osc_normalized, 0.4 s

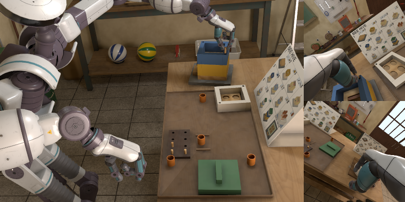R 396 -498 281, -1 0 -100, 99 -13 -1, 21, tips 21 29 153, 23 86 155, 9 55 93. L 867 378 219, 3 -2 -100, -98 18 -3, 0, tips 21 -45 152, 24 -70 155, 9 -55 80. Base. Camera 516 -1236 1054, -3 82 -57, 99 -4 -10

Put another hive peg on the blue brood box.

[0.000, 0.000, 0.000, 0.000, 0.000, 0.000, 0.65, 0.000, 0.000, 0.000, 0.000, 0.000, 0.000, 0.000, 0.000, 0.000, -0.003, 0.003, -0.012, -0.019, -0.044, 0.000, 0.99, 0.000, 0.000, 0.000, 0.000, 0.000, 0.000, 0.000, 0.000, 0.000, 0.000, 0.000, 0.000]
